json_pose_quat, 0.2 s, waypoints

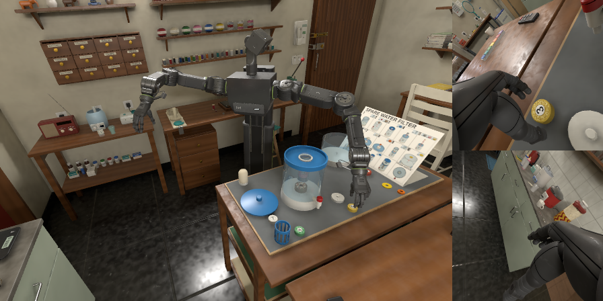R 611 -354 1133, 1 0 -100, 100 0 1, 81, tips 13 -10 103, 18 89 104, 3 90 105, -11 90 102, -24 88 86. L 473 607 822, 0 0 -100, -96 -27 0, 59, tips 12 -4 105, 20 -75 106, 5 -75 105, -8 -33 56, -18 -33 50. Base. Camera 1368 412 1570, -78 -36 -52, -39 92 -7
{"right": {"position": [0.611, -0.354, 1.133], "rotation": [0.004, 0.707, 0.707, 0.003], "gripper": 0.081, "thumb": [0.013, -0.010, 0.103], "index": [0.018, 0.089, 0.104], "middle": [0.003, 0.090, 0.105], "ring": [-0.011, 0.090, 0.102], "little": [-0.024, 0.088, 0.086]}, "left": {"position": [0.473, 0.607, 0.822], "rotation": [0.002, 0.797, -0.605, 0.001], "gripper": 0.059, "thumb": [0.012, -0.004, 0.105], "index": [0.020, -0.075, 0.106], "middle": [0.005, -0.075, 0.105], "ring": [-0.008, -0.033, 0.056], "little": [-0.018, -0.033, 0.050]}, "base": [0.000, 0.000, 0.000]}

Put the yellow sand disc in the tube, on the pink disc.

{"right": {"rotation": [0.004, 0.707, 0.708, 0.003]}, "left": {"position": [0.482, 0.607, 0.808], "gripper": 0.052, "thumb": [0.013, -0.008, 0.105], "index": [0.020, -0.072, 0.106], "middle": [0.005, -0.072, 0.105], "ring": [-0.009, -0.033, 0.056], "little": [-0.018, -0.033, 0.049]}}
